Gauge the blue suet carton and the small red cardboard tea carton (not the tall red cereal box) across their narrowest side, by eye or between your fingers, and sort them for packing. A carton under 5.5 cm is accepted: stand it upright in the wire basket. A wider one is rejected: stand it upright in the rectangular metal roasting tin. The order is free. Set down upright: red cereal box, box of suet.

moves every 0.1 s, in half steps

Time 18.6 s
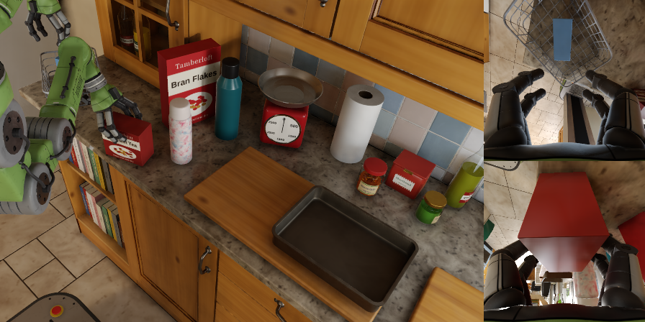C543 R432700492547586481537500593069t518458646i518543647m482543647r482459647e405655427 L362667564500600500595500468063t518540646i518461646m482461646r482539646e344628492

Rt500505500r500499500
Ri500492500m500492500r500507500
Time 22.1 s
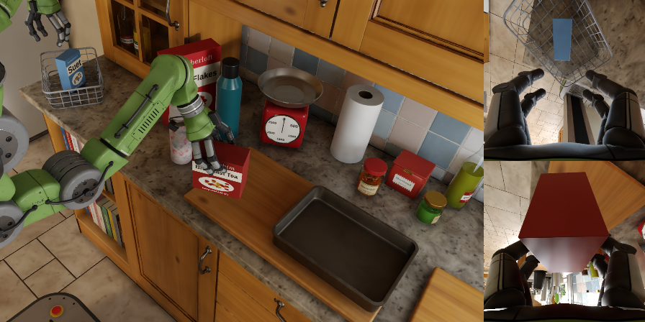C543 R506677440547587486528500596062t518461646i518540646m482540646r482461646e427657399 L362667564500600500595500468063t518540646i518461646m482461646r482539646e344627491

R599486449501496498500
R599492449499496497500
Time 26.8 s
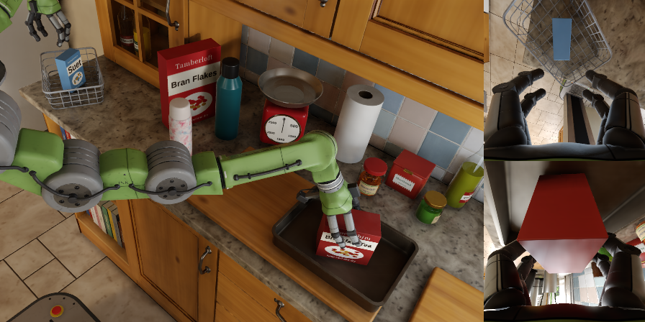C543 R583695406549587490521500598079t519453646i518548646m482548646r482453647e477643393 L362667563500600500595501468063t518540646i518461646m482461646r482539646e344627491

R496466500t500493500i500507500m500507500r500493500
R496444498
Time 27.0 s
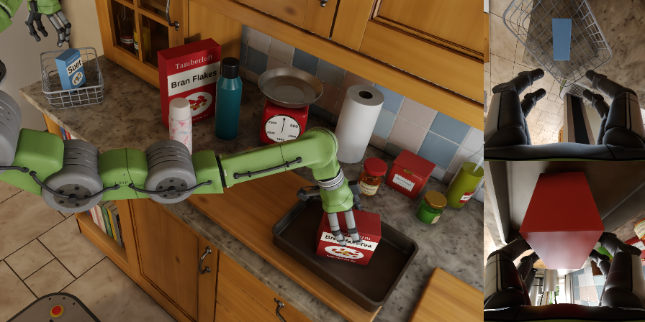C543 R583692407549587490521500598084t519450647i518550647m482550646r482450647e477642393 L362667563499600500595501468063t518540646i518461646m482461646r482539646e344627491

R493430496m500504500
R478418495
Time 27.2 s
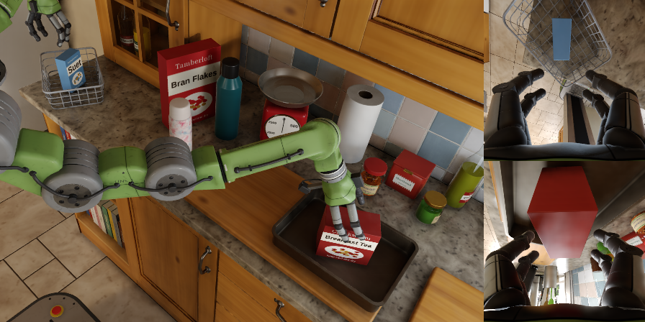C543 R583684406549587490521500598092t519446646i518554647m482554646r482446647e477640393 L362667563500600500595501468063t518540646i518461646m482461646r482539646e344627491

R460416494
R449422493
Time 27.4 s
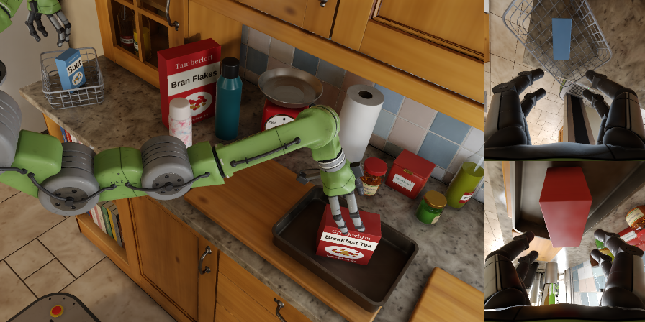C543 R579676406549587490521500598093t519446646i518554646m482554646r482446647e475639393 L362667563499600500595501468063t518540646i518461646m482461646r482539646e344627491

R444436490
R452456492
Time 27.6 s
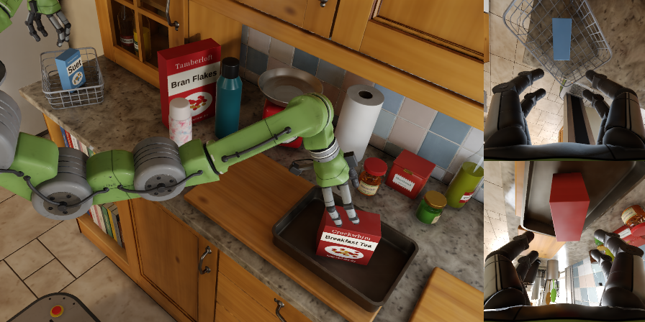C543 R573669405549586490520499598093t519446646i518554646m482554646r482446647e472640392 L362667563500600500595501468063t518540646i518461646m482461646r482539646e344627491

R464470494
R478484495499500502500
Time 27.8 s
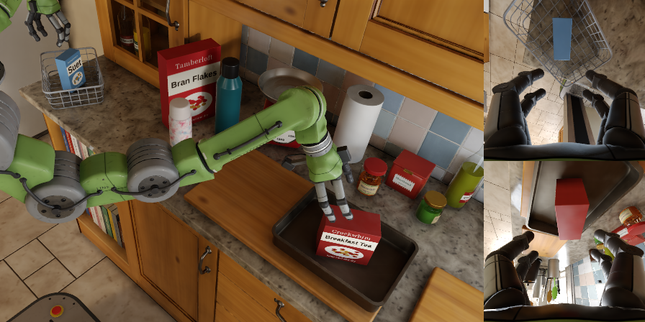C543 R570666404549586490520499598093t519446646i518554646m482554646r482446647e469640392 L362667563500600500595500468063t518540646i518461646m482461646r482539646e344627491

R486490497
R493496496
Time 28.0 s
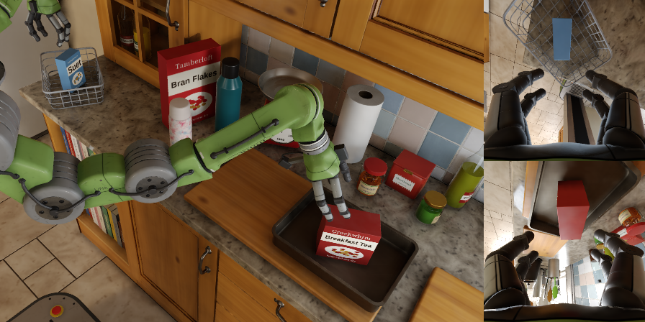C543 R568665404549587490520500598093t519446646i518554646m482554646r482446647e469641392 L362667563500600500595501468063t518540646i518461646m482461646r482539646e344627491

R496496498
hold
